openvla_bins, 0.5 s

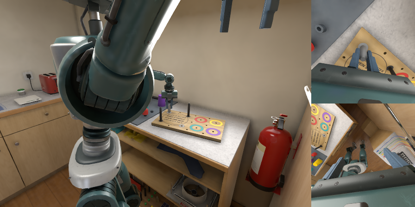R 201 -182 356, 2 93 37, 29 35 -89, 110. L 99 25 1112, 3 93 37, 100 -1 -4, 20. Base. Camera 1341, -2 -93 -37

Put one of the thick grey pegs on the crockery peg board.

128 128 128 128 128 128 255 128 132 130 128 111 121 0 128 128 128
